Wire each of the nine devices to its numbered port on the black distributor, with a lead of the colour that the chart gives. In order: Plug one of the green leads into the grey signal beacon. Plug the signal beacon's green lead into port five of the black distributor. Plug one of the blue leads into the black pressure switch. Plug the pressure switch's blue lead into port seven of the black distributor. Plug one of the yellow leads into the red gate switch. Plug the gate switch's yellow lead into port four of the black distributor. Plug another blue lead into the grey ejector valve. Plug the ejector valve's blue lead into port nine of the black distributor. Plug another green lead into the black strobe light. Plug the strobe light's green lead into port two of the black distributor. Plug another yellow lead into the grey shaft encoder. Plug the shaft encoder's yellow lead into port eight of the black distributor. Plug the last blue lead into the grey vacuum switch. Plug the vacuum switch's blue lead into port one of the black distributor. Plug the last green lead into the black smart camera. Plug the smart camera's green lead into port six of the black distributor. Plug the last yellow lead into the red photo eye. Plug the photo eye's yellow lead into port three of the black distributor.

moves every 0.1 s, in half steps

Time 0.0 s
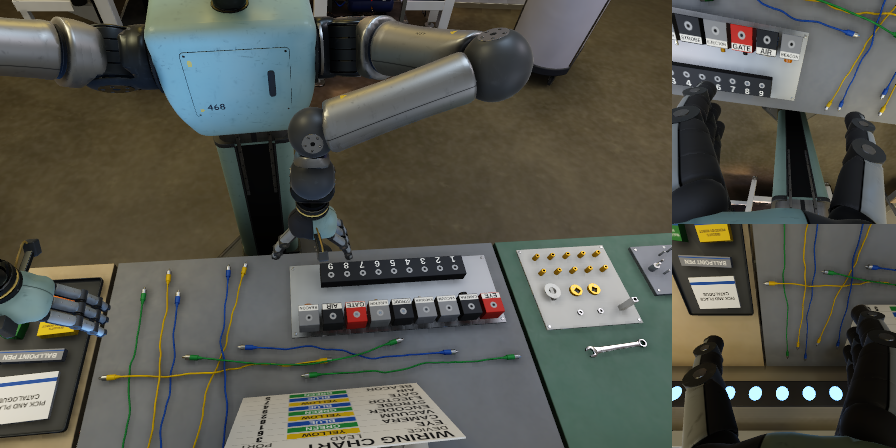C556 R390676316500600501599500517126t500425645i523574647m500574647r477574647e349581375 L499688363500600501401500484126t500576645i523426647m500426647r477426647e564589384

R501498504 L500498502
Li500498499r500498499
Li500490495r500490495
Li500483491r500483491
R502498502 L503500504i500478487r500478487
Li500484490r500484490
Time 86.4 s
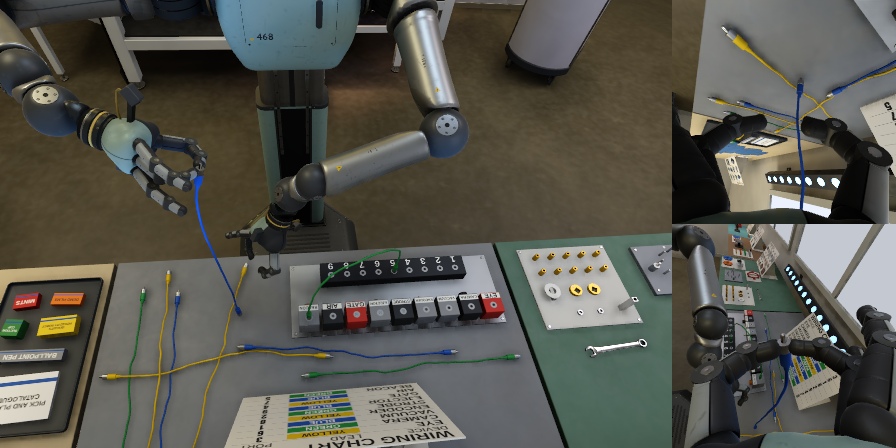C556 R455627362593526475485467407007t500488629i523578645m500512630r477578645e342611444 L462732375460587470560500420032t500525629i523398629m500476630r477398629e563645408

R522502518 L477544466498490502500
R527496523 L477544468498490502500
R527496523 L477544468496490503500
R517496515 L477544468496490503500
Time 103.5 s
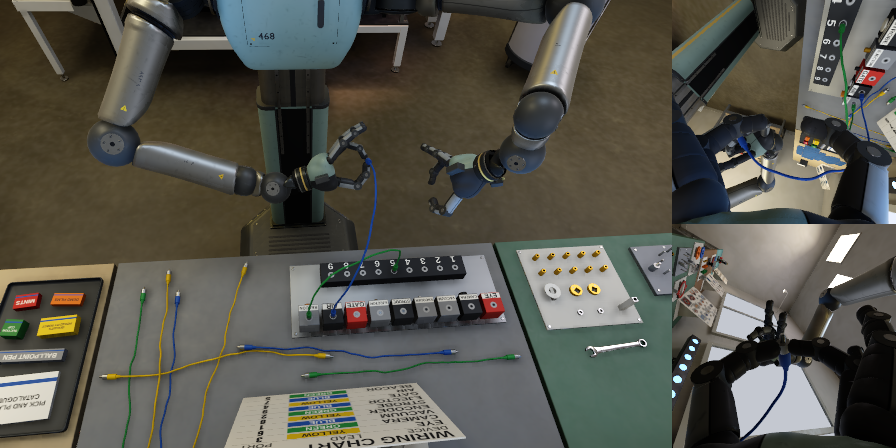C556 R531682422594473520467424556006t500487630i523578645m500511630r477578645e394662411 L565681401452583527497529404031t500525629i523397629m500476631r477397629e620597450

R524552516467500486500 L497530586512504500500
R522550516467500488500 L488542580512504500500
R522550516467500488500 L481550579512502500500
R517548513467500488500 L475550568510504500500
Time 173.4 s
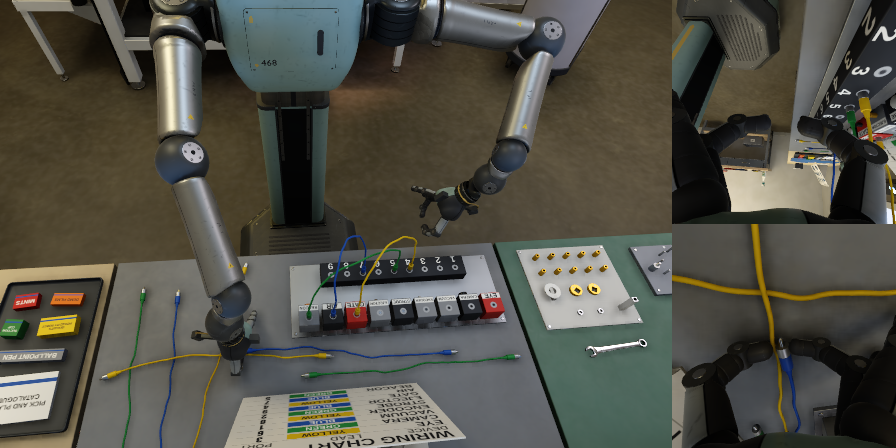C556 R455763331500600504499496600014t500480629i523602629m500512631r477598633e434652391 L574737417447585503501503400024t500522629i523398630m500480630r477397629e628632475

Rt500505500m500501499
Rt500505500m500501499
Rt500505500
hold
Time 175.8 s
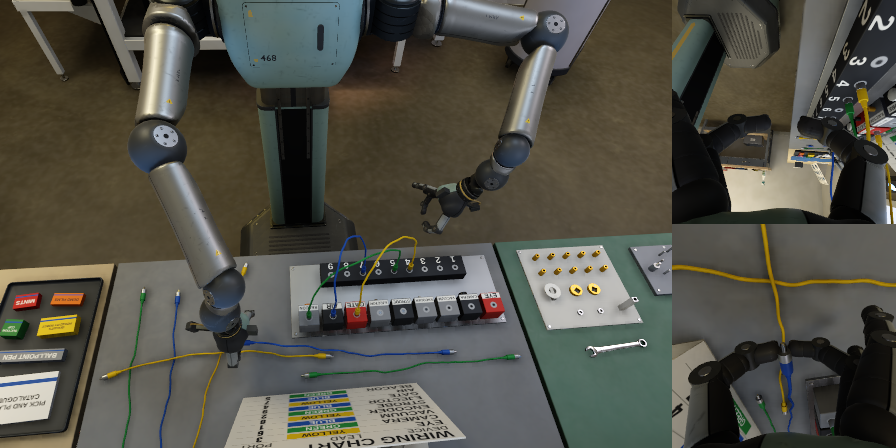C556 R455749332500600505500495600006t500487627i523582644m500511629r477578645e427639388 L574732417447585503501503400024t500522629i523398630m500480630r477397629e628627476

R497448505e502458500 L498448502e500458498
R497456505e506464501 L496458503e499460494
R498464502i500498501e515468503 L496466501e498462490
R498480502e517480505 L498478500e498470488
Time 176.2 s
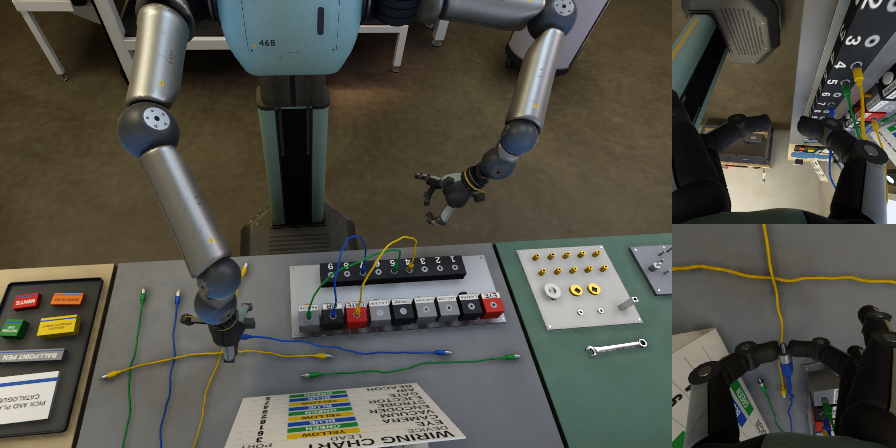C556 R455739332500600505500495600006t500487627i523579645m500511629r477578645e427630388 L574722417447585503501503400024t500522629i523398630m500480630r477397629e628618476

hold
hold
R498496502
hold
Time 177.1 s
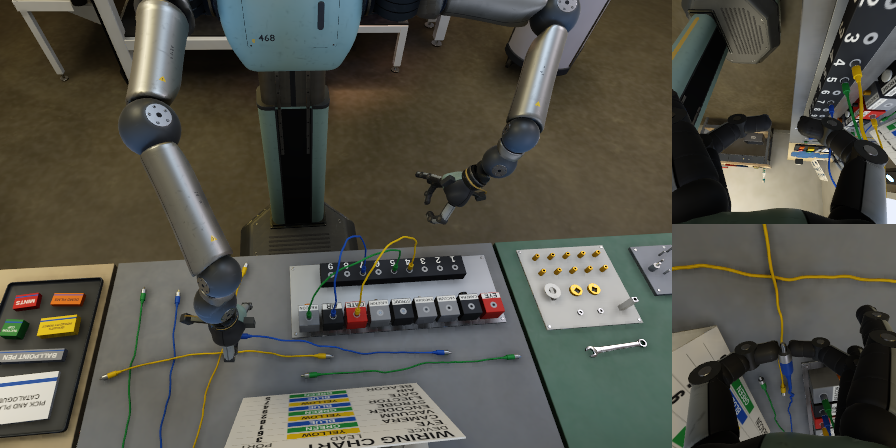C556 R454739332500600505499495600006t500487627i523578645m500511629r477578645e427628388 L574722417447585503501503400024t500522629i523398630m500480630r477397629e628616476

R416474499498506490500
R393468495496508489500
R398470498496506489500
R400470498498506490500
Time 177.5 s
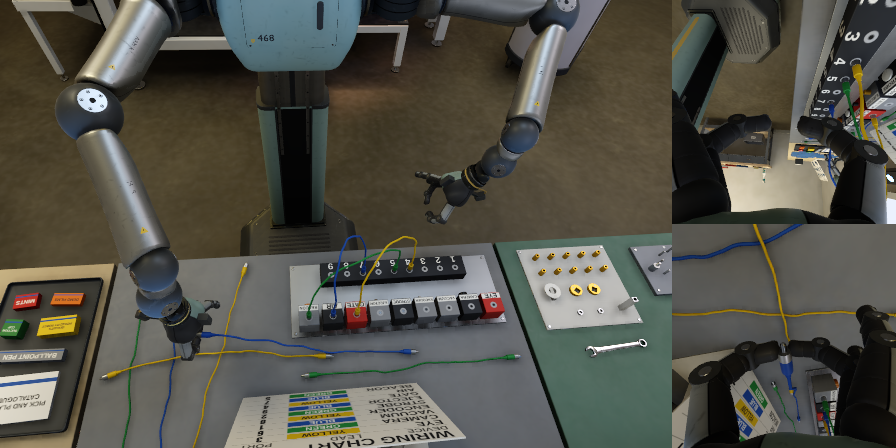C556 R433732331508600502504497600006t500487627i523578645m500511629r477578645e405623389 L574721417447585503501503400024t500522629i523398630m500480630r477397629e628616476

R404470497498508490500
R404470497498508488500
R402470497498508488500
R402472497498506488500
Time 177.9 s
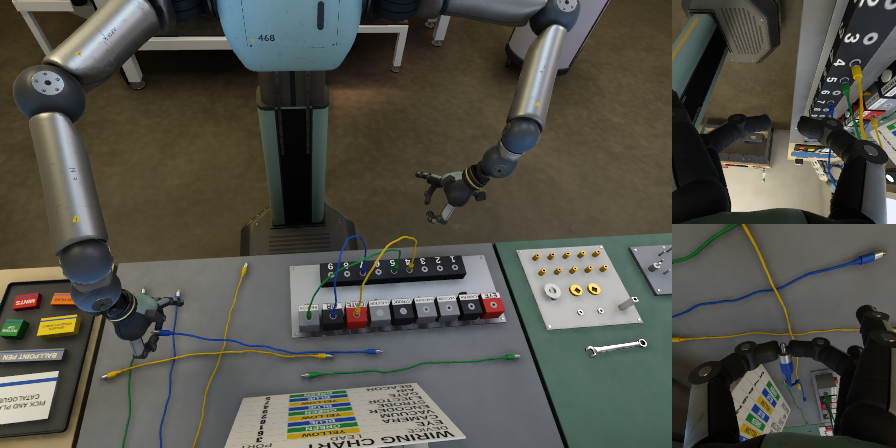C556 R412726330517599500510498599006t500487627i523578645m500511629r477578645e388619395 L574722417447585503501503400024t500522629i523398630m500480630r477397629e628617476

R400472498498508490500
R408472498498508490500
R413470501498510490500
R430470506500514490500
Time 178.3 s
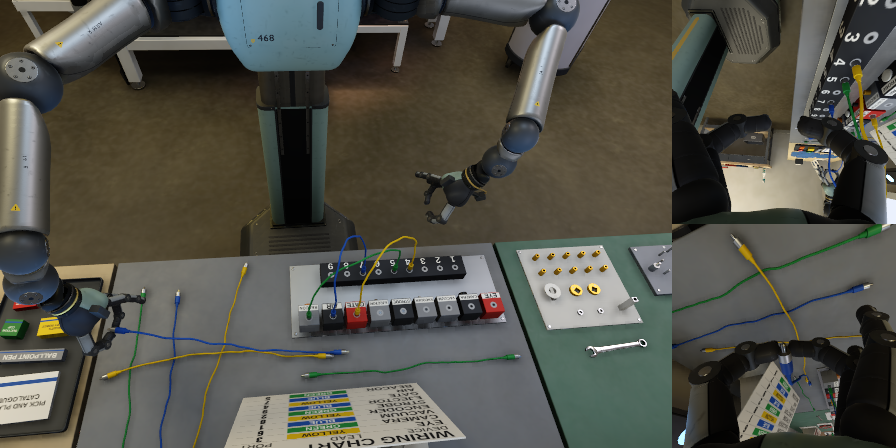C556 R393720329524597497517499599006t500487627i523578645m500511629r477578645e378617400 L574721417447585503501503400024t500522629i523398630m500480630r477397629e628617476

R447470513504520491500
R467470519506524491500
R484470524508528490500
R495470527513532491500
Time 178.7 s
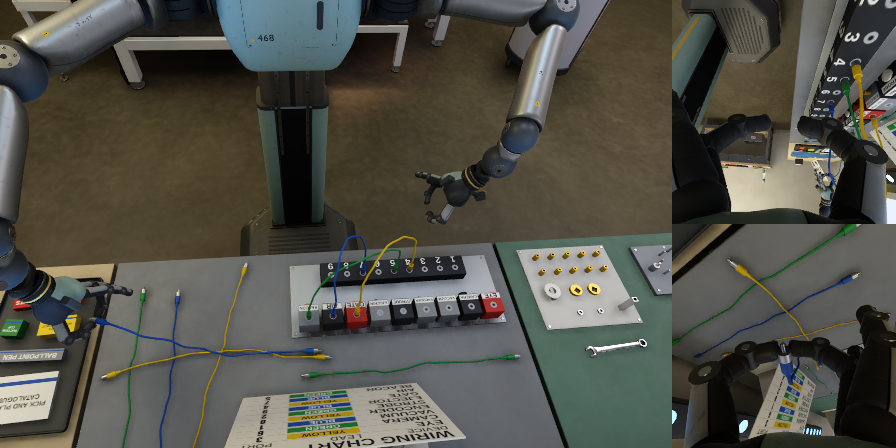C556 R387714333530595497535492593006t500487627i523578645m500511629r477578645e371615405 L574721417447585503501503400024t500522629i523398630m500480630r477397629e628617476

R502470530514534491500
R506470531513534491500
R506470531512534489500
R505468534512532487500
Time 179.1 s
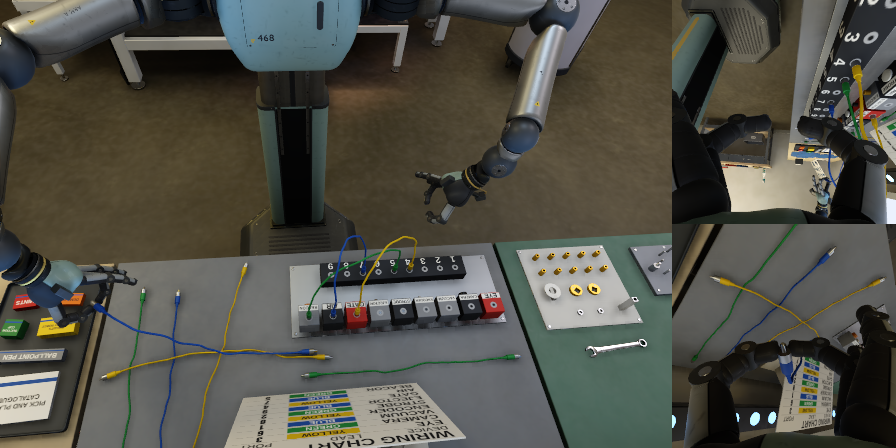C556 R388708339536593498557480580006t500487627i523578645m500511629r477578645e364613411 L574721417447585503501503400024t500522629i523398630m500480630r477397629e628617476

R504470532512532487500
R506470531510534488500e464492536
R506470531510534488500
R505468534509534486500
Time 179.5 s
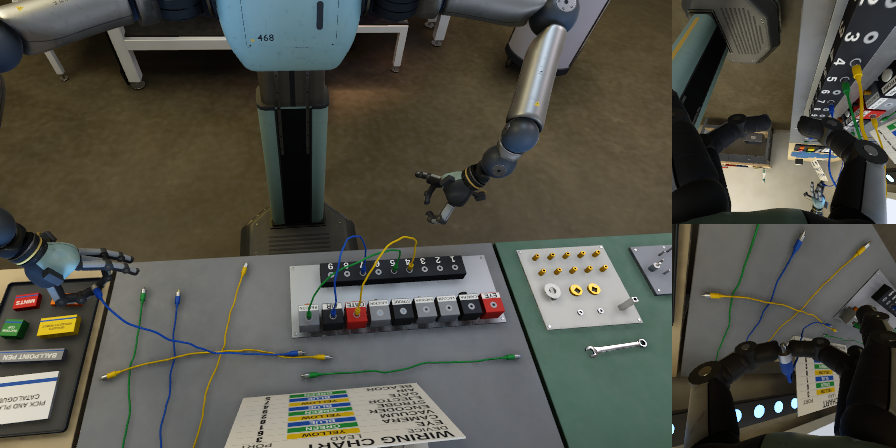C556 R389702346543590494573469561006t500487627i523578645m500511629r477578645e355612420 L574721417447585503501503400024t500522629i523398630m500480630r477397629e628617475

R504470532507534484500
R504470532507532484500
R506470531509532484500
R506468531511530484500
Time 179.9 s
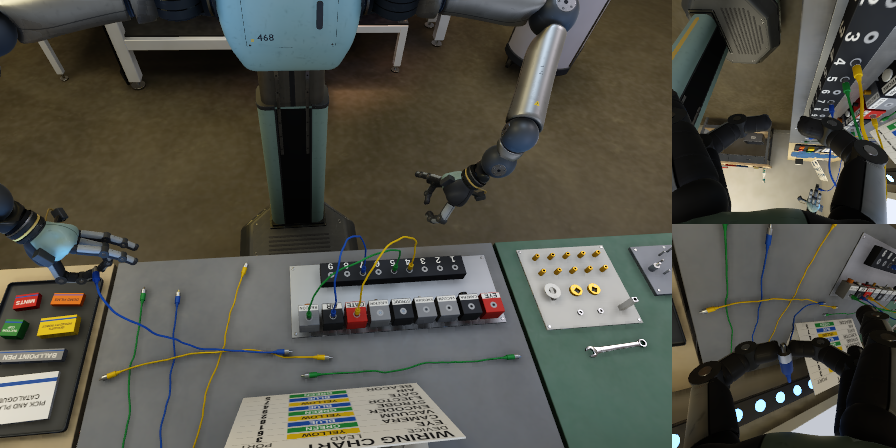C556 R391695352551585488581457539006t500487627i523578645m500511629r477578645e348613432 L574721417447585503501503400024t500522629i523398630m500480630r477397629e628617475

R507470533513528483500 L494500501t500502500m500498500
R507470535514526481500 L457502499500494500500t500504500m500496500
R508470537516524480500 L418506496500488500500
R506470540519522482500 L399506496498486498500
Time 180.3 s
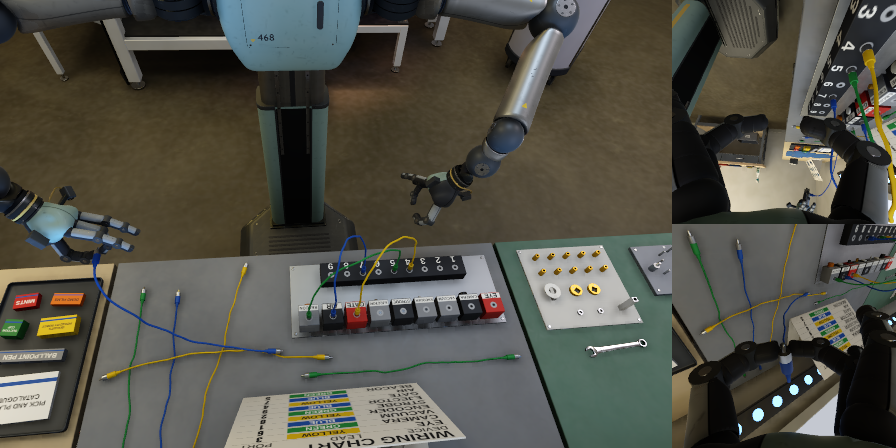C556 R392689359559579487580443517006t500487627i523578645m500511629r477578645e343613441 L562723416447585500506504400031t500525629i523398630m500477630r477397629e628618473

R506470540520520480500 L397506496498486498500t500501500
R506470540524518479500 L397506496500486500500
R508470541526516478500 L399506494500486500500
R510468541526514476500 L399506494498486500500e479522435
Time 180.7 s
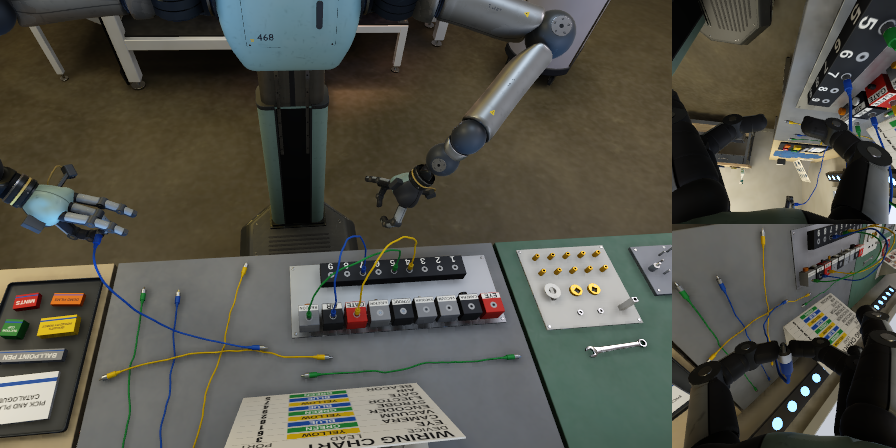C556 R394682368570571492571430495006t500487627i523578645m500511629r477578645e341612448 L540724414448585494517503401032t500526629i523398630m500476630r477397629e625622464

R509470543526514476500 L399506496498486500500
R509470543526514476500 L401504495498486498500
R509468543528514476500 L397504496498486498500
R509468543528514476500 L399506496498488500500
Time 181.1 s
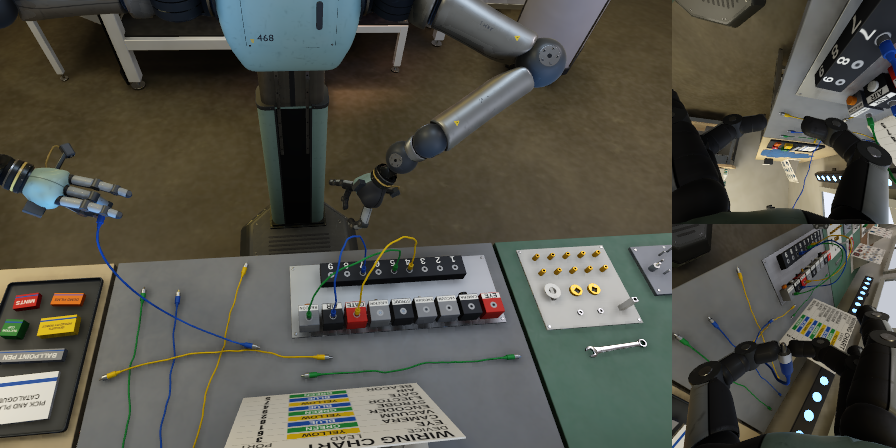C556 R396675377580559497556422472006t500487627i523578645m500511629r477578645e339612454 L517726413450586488527502404032t500526629i523398630m500476630r477397629e618629448

R509470543526514476500 L401506495500488500500
R509472543526514476500 L401506495500486500500e433538420
R511470543526514476500 L399506494498486498500e425538419
R511470543526514478500 L405506493498486498500e420538428
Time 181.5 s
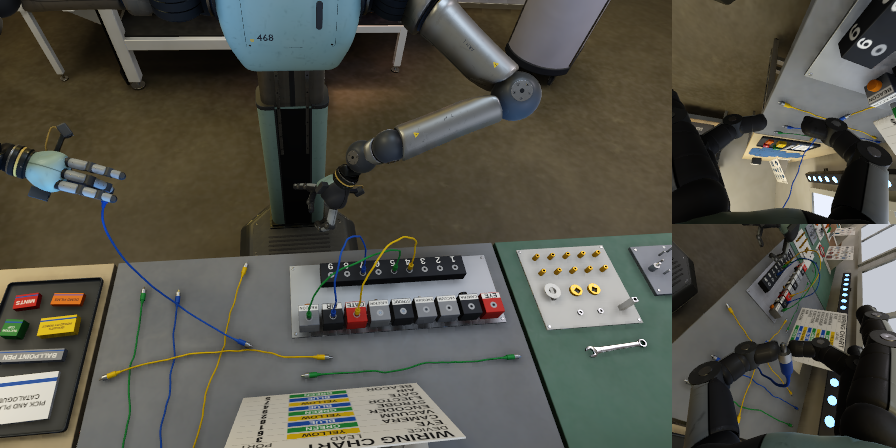C556 R398669385589545498539422451006t500487627i523578645m500511629r477578645e338611463 L495727411452586483536501407032t500526629i523398630m500476630r477397629e604638431

R509470543526514478500 L408504488500486500500e416534435
R510468541526514476500 L415502474500486500500e417526441
R510466539526514476500 L427500462498488500500e421518451
R507464533526514476500 L441498449498488498500
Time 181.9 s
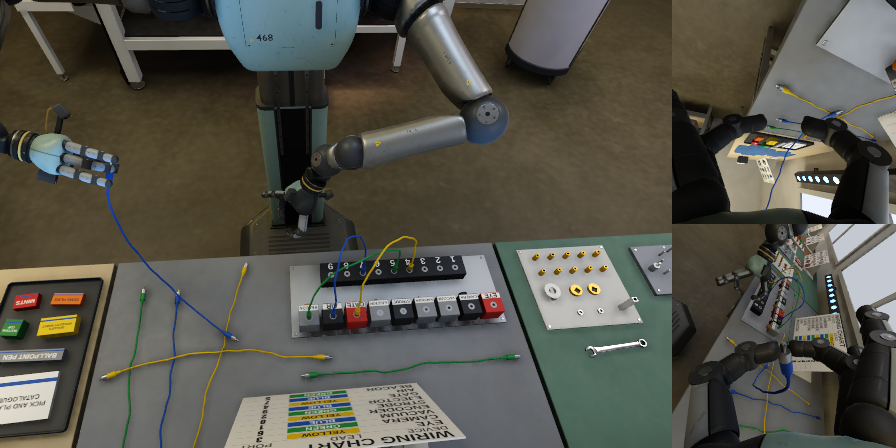C556 R399662394595530496520429433006t500487627i523578645m500511629r477578645e337611474 L478728404454586478545501411032t500526629i523398630m500476630r477397629e587644418

R506462527526514476500e503516546 L450496435500486498500
R504460522526514476500 L457496427500486500500
R503458516526516476500 L462494422500488500500
R501456514526516476500 L463494418500488500500
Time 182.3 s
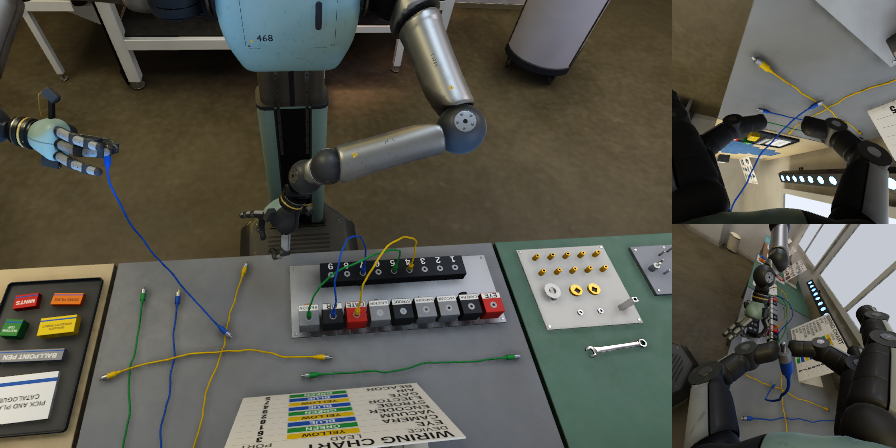C556 R400653397598515489500442418006t500487627i523578645m500511629r477578645e338615485 L468728387457587474554501416032t500526629i523398630m500476630r477397629e574644411

R500458512524514479500 L467494425498488498500
R502474508516508487500 L478494453498492498500
hold
hold
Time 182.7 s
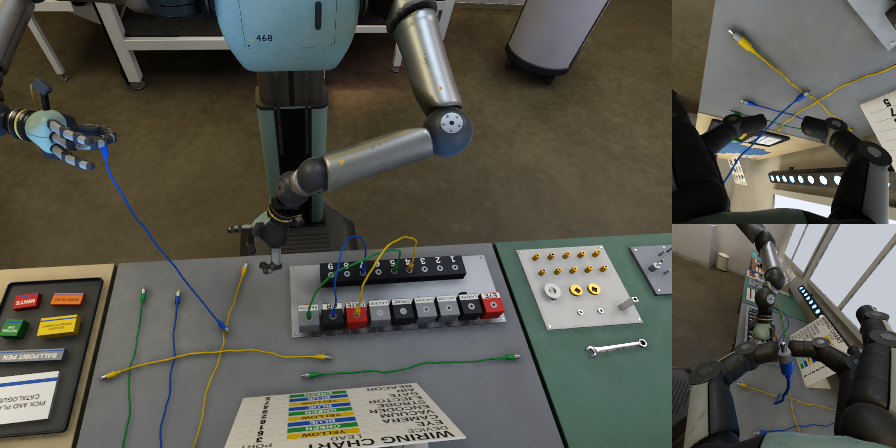C556 R400649398599508485491451413006t500487627i523578645m500511629r477578645e339619491 L464727378460587471558500418032t500526629i523398630m500476630r477397629e566643408

R502496502
hold
R501498504
L502500502
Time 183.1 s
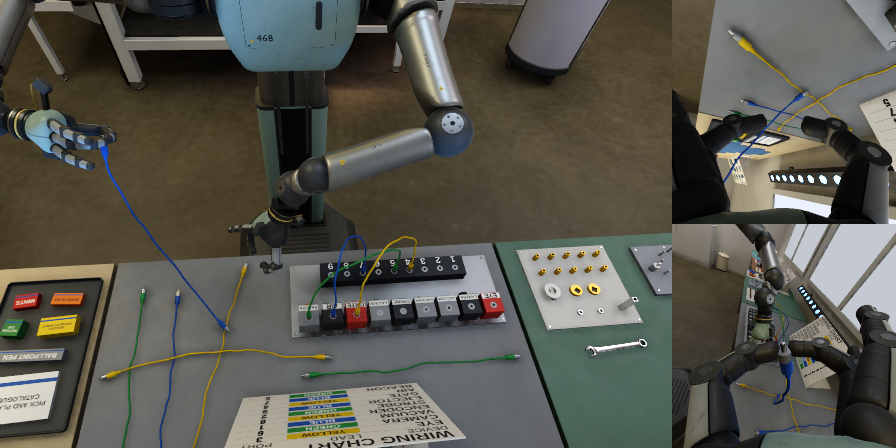C556 R400649398599508485491450414006t500487627i523578645m500511629r477578645e339619491 L464727378459587471558500418032t500526629i523398630m500476630r477397629e566643408

hold
hold
hold
hold
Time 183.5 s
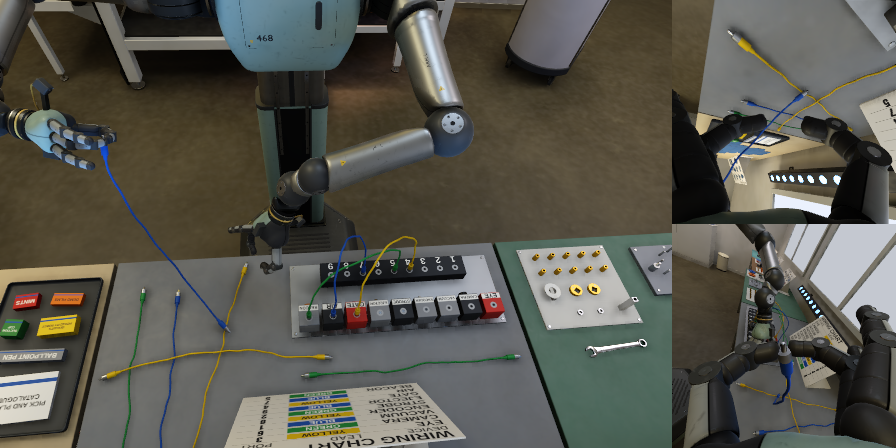C556 R400649398599508485491450414006t500487627i523578645m500511629r477578645e339619491 L464727378459587471558500418032t500526629i523398630m500476630r477397629e567644408

hold
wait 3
R533486479503498504500
R562476455505494505500
R574472444506492507500
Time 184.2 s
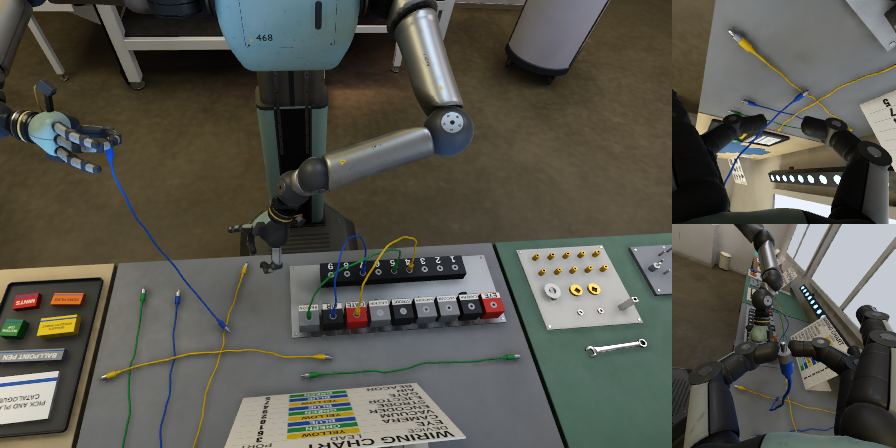C556 R406647393599510488494452412006t500487627i523578645m500511629r477578645e338619485 L464727378460587471558500418032t500526629i523398630m500476630r477397629e567644408

R574472442506492507500
R572472445505494505500 L502498502
R573472448505494505500
R573470448506494507500
